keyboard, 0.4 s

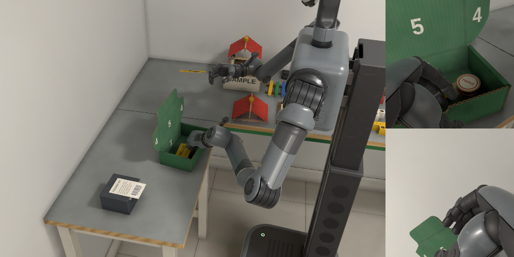R 106 902 1539, -42 8 -90, -90 -12 41, 34, tips 17 21 124, 26 72 125, 6 72 124, -15 73 121. L 31 1096 1332, 18 86 47, 92 2 -39, 30, tips 17 -23 123, 26 -70 124, 6 -70 125, -15 -71 121. Base. Camera 1152, 0 61 80, 100 1 0

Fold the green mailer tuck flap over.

R> x1 L> x9 thumb 0 -6 0 index 0 4 0 middle 0 6 1 ring 0 5 0
